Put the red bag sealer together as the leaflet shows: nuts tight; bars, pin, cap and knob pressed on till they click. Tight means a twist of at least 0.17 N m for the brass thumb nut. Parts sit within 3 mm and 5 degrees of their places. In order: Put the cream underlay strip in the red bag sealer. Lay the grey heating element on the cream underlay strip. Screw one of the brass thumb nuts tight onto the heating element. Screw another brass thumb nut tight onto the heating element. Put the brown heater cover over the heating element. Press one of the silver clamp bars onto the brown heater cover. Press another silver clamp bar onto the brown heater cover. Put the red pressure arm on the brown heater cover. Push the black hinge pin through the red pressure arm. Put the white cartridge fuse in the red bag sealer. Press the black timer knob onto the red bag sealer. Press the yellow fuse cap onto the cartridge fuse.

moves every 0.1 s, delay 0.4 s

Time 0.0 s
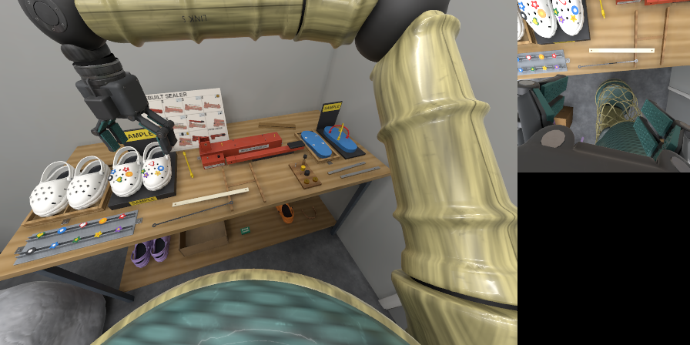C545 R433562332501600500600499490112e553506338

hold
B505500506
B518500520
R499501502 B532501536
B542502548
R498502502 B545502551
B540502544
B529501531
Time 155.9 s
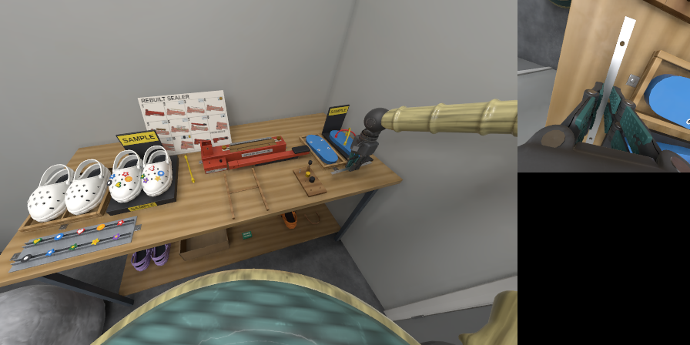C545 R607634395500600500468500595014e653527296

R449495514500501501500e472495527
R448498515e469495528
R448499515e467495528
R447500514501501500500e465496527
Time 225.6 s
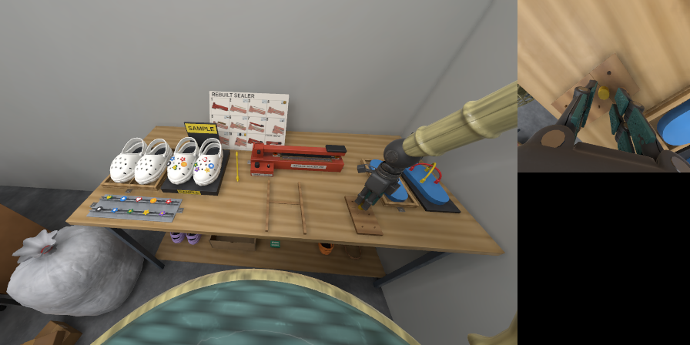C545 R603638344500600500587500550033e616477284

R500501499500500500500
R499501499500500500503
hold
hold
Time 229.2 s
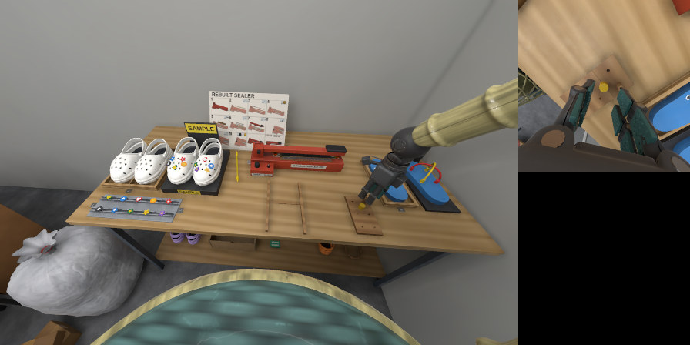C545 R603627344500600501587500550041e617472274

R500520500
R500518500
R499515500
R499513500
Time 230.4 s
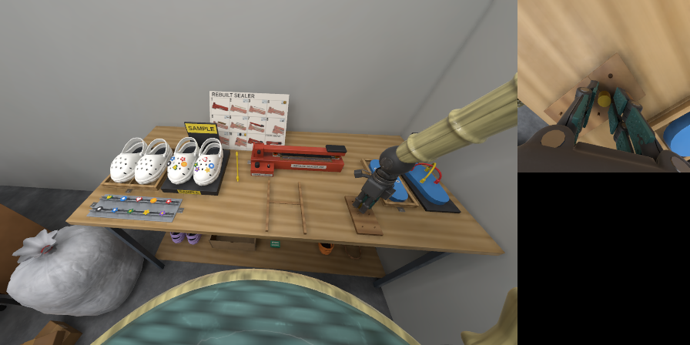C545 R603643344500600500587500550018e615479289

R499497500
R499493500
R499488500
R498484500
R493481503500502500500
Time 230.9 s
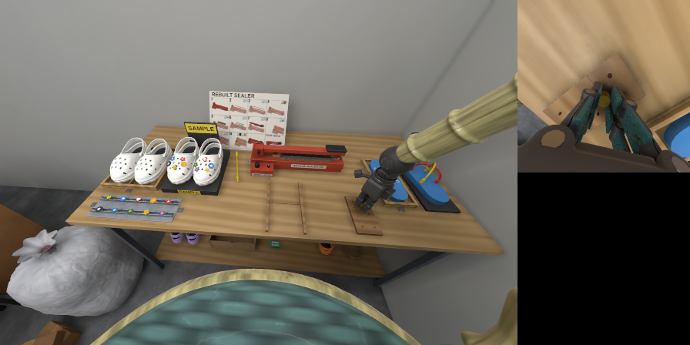C545 R603643344500600500587500550018e615479289

R487480507500503500500
R478484513500504500500
R471488517500505500500e483495509
R463492522500507500500
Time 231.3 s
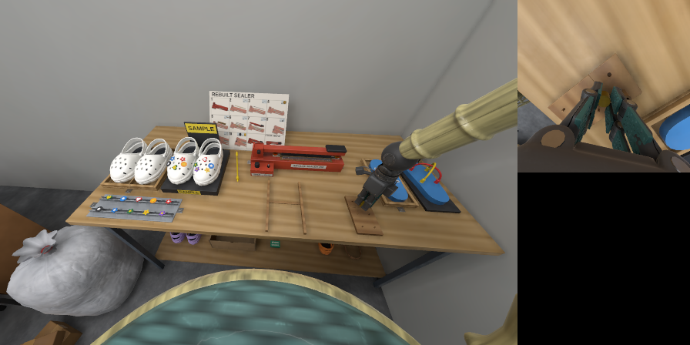C545 R602638344500600500587500549018e614475284

R458495525500508500500
R455497526500509501500
R455497526500509501500
R456497526500509501500
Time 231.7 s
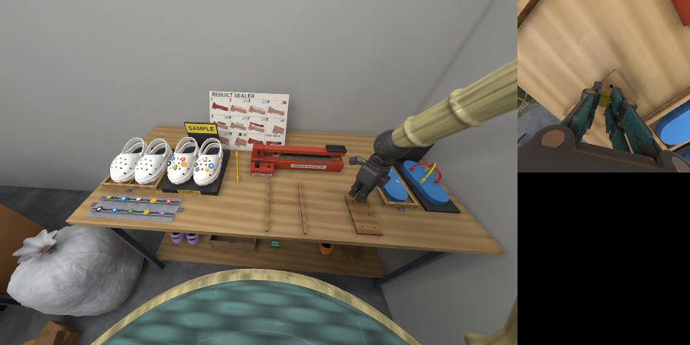C545 R592631351501600500590499543018e606473288

R455497526500509501500
R455497526500508500500e468504519
R455497526501508500500e468505518
R455497527501509501500
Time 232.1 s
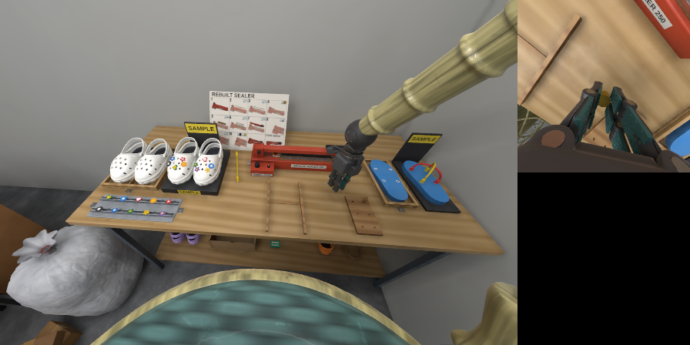C545 R572630363501600500595499530018e590473299

R455497526500509501500
R455497526500509500500
R455497527501509500500
R455497526501508501500
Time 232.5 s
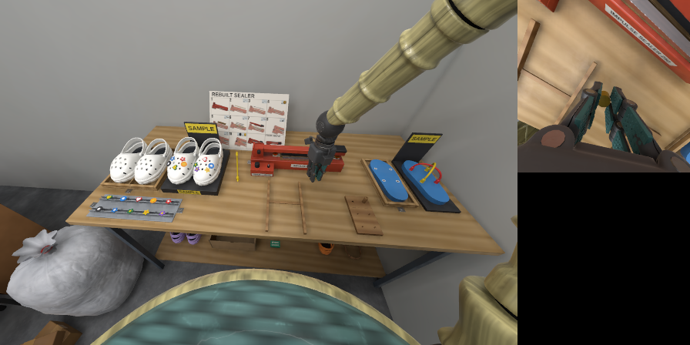C545 R553628375501600500598499518018e575475308

R456497525500508501500
R461498523500508500500
R465500521501507500500
R472503516501505501500
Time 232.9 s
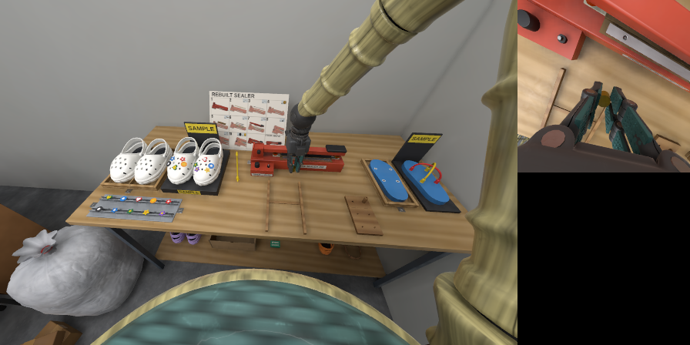C545 R536627385501600499600499506018e563477313

R481506511500504501500e489510509
R491506506e495507507
R496506502e498505505
R498505500e499503503
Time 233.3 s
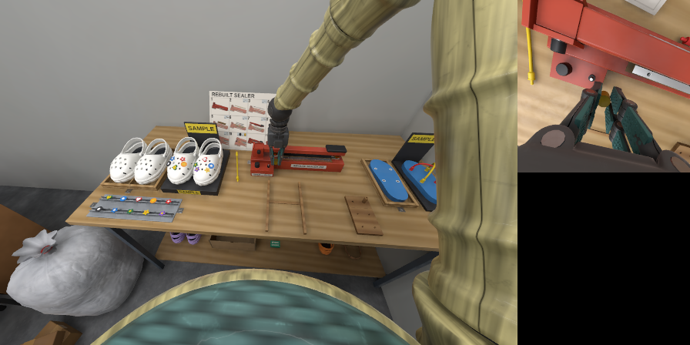C545 R517627397501600500600499493018e547483320

R500503500e499502501
R501501500
hold
hold
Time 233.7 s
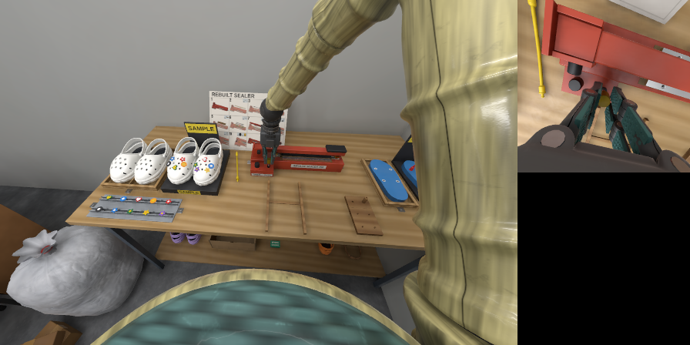C545 R513630400500600499600500490018e545486322

R500500500
hold
hold
hold
R501502500501501504500
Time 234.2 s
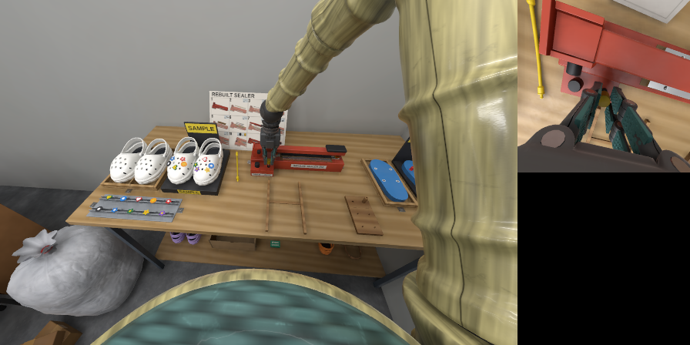C545 R513630400500600499600500490018e545486322

R503504500501501509500
R505507500501500513500
R506508500501500515500
R504508499501500511500
R501506499500500506500
R498503500
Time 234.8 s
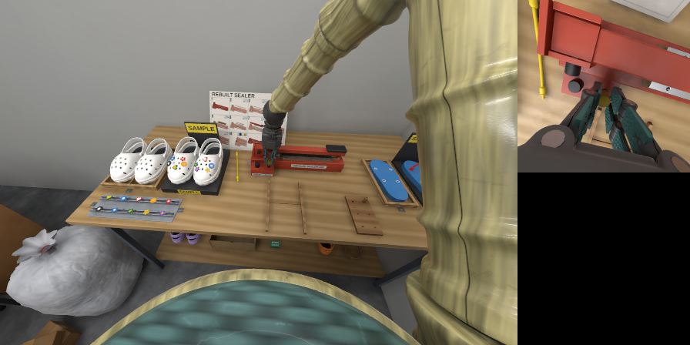C545 R514631400494600500599506490018e551486323

R498502501
R498502500
R498501500
R497501500
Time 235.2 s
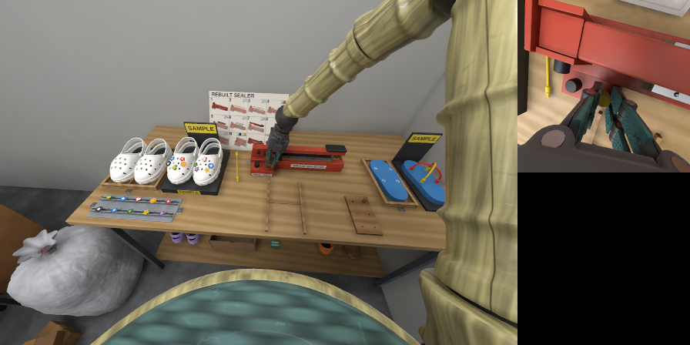C545 R515635399478597502597522490018e569491326

R496500500500500499500
R496500500500500497500
R496500500500500494500
R495501500500500491500
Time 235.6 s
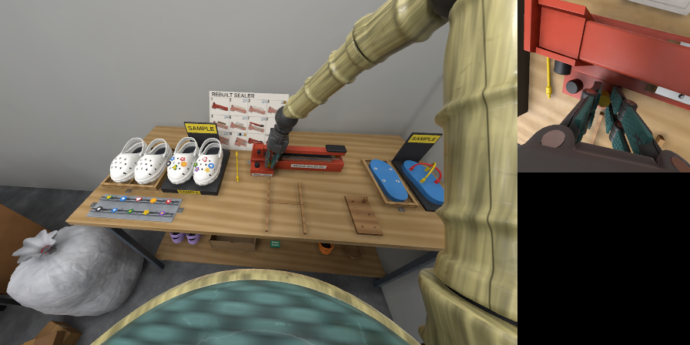C545 R514635400478598501597522490018e568491327

R496501500500500489500
R497502500499500490500
R498501500499500492500
hold
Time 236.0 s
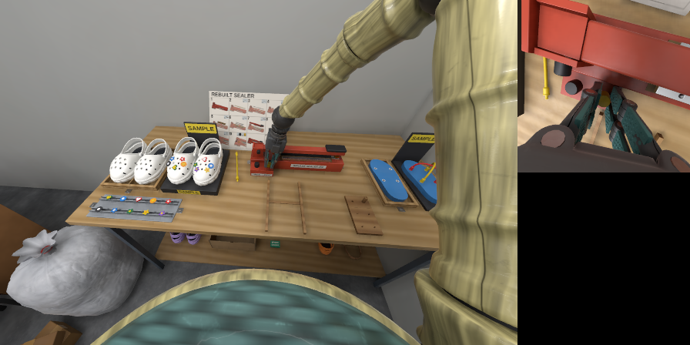C545 R513635400486599501598514490018e556489326

R500500500500500498500
hold
hold
R499501500
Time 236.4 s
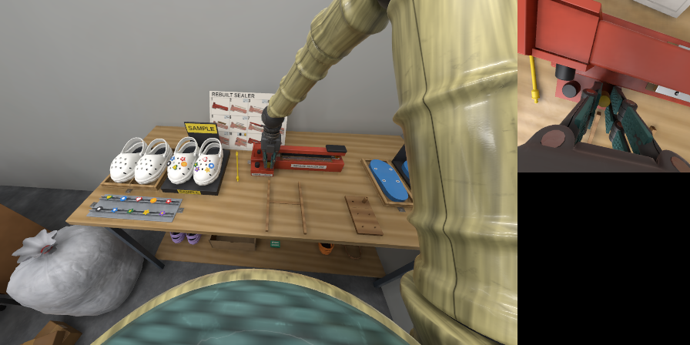C545 R513636400500600500599500490018e544489325

R500503500
R500505500e504503504
R500508500e504505505
R500511500e500506505
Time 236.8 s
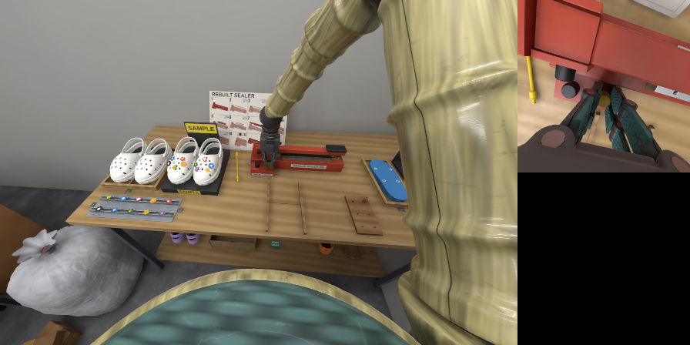C545 R513636400501600500599499490018e543489325

R500513500e499507506
R500515500e498507506
Re498507506
R500513500
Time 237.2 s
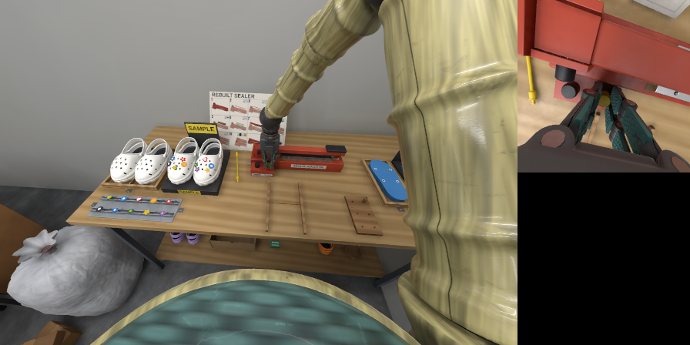C545 R513637400501600500599499490018e543490326

R500509500
R500506500
R500504500500500500511
hold
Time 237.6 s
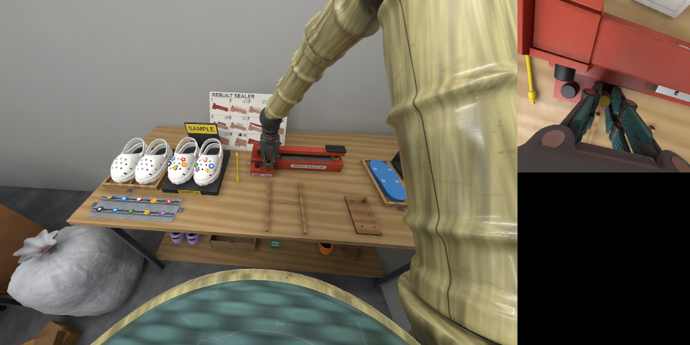C545 R513637400501600500599499490018e544490327

R500503500
hold
hold
hold
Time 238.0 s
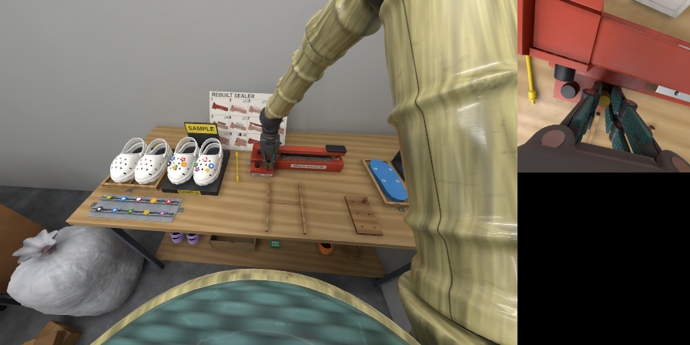C545 R513637400501600500599499490028e544489326

hold
hold
R500497500
R500493499
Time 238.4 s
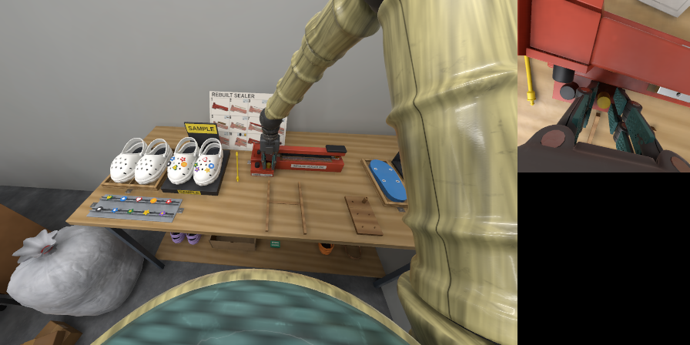C545 R513638400501600500599499490029e543490326

R498487497
R497482493500500500507
R494475486
R491469480500500500515
R488466472
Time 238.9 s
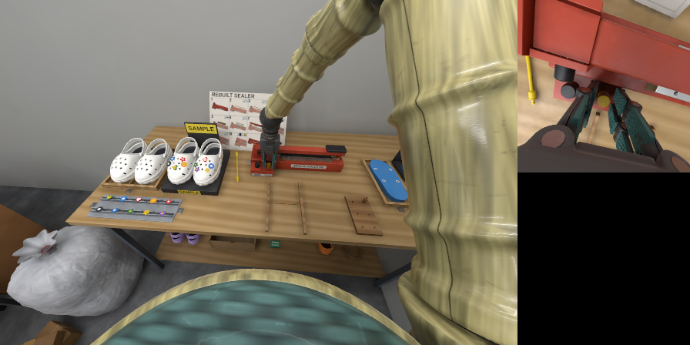C545 R513636400501600500599499490029e544489325

R486465467499500500508
R485465465
R485466465499500500506
R487471469
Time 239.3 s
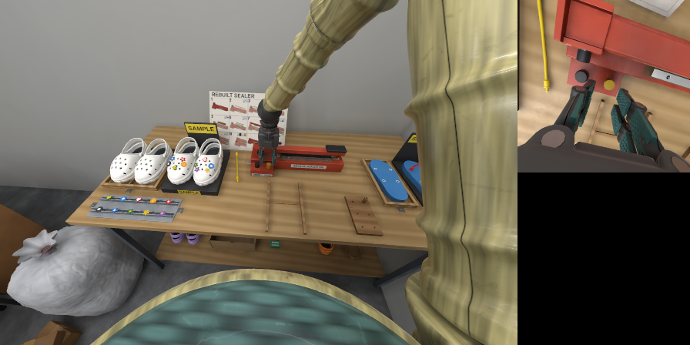C545 R510624393501600500599499490044e542478313

R489477475
R492485483
R495491490
R498495496
